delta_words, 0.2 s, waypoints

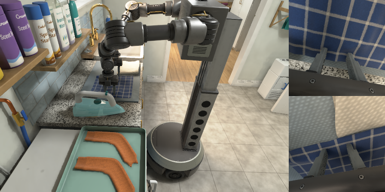R -188 642 1095, 0 98 -18, 100 0 0, 44. L -188 644 868, 1 100 0, 100 -1 0, 44. Base. Camera 681, 3 61 80, 100 -5 0

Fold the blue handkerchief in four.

R down 11 tipaway 0 L right 1 down 10 tipaway 0 B500500500
